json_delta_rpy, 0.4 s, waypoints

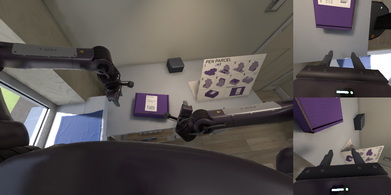R 407 -189 917, 79 -20 -58, 57 -8 81, 60. L 419 189 942, 0 0 -100, -100 2 0, 59. Base. Camera 123 5 1475, 52 4 -86, 8 -100 0

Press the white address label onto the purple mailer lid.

{"done": true}
